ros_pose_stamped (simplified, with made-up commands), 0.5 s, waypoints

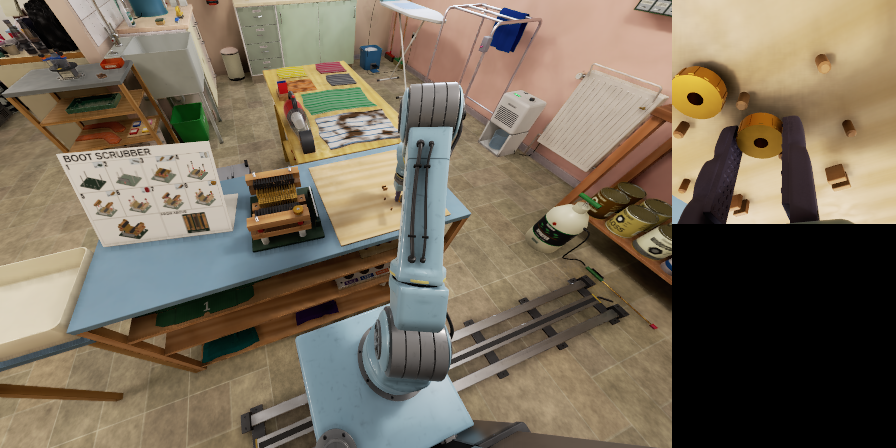R 527 -265 35, 0 0 -100, 26 97 0, 29. Base. Head -19 52. Camera 12 160 666, 59 -20 -78, -32 -95 0
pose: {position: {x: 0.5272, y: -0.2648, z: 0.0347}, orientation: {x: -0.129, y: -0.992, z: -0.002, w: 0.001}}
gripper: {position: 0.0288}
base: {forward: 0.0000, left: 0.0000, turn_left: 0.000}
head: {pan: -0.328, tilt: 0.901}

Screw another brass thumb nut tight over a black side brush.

pose: {position: {x: 0.5694, y: -0.1707, z: 0.0941}, orientation: {x: 0.166, y: -0.986, z: 0.000, w: -0.001}}
gripper: {position: 0.0013}
base: {forward: 0.0000, left: 0.0002, turn_left: 0.000}
